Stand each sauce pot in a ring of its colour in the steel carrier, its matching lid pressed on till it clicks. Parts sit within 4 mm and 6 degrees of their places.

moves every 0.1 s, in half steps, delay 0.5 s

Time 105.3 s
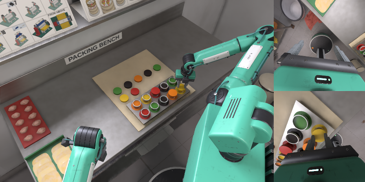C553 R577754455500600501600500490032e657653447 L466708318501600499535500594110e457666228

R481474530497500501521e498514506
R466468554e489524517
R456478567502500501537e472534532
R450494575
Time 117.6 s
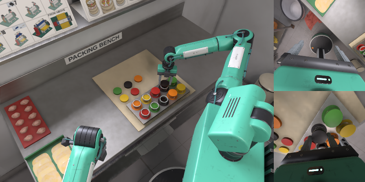C553 R551752459499599486599500490054e640670462 L466708319501600499535501594110e457666228

R501504491516500501500
R500508500527500498512
R500506500520500498500
hold
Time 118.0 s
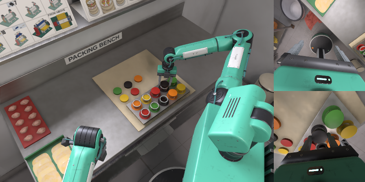C553 R551755459499599486599499490054e639670462 L466708319501600499535501594110e457666228

R501498498503500499500
R501496498
R502484497
R502472497
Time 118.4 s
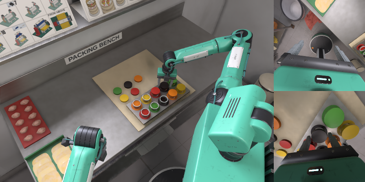C553 R551756458500600498600500490066e639671463 L466708319501600499535500594110e457666228

R502478497
hold
hold
R501498498500500500466
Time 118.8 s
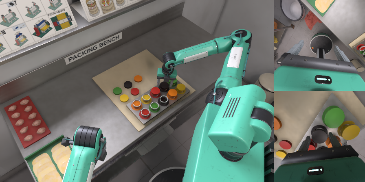C553 R551756458500600500599500490066e638671463 L466708319501600499535501594110e457666228

hold
hold
hold
hold
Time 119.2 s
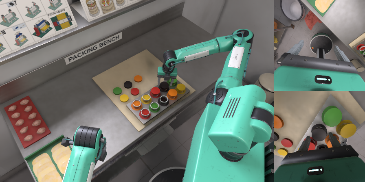C553 R551753458500600500600500490066e639670462 L466708319501600499535500594110e457666228

R499512497
R499524497
R501524498
R501524498
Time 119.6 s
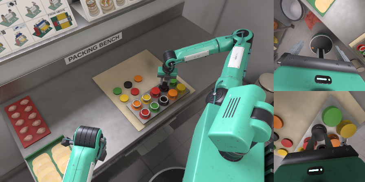C553 R551753458500600500600500490032e639670462 L466708319501600499535501594110e457666228

R501526498
hold
hold
hold
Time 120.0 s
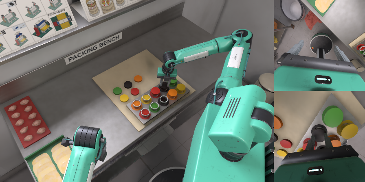C553 R551755458500600500599500490032e639671463 L466708319501600499535500594110e457666228

R491496504
R475470513497500501521
R452466527
R438480531502500501539
